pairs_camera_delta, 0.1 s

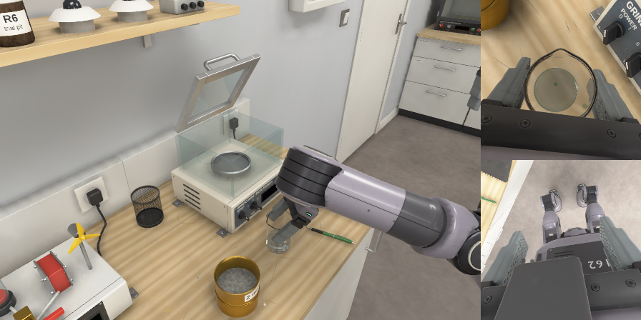R 583 -131 757, 1 83 55, 100 -5 6, 94. L 93 177 879, -62 68 38, -10 -55 83, 73. Camera 708, -1 -83 -55

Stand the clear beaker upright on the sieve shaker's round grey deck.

R: position x=+0 y=+0 z=+0 | L: position x=-1 y=-19 z=-10 rotation rx=+0.1 ry=+0.0 rz=+0.1 grip=-8
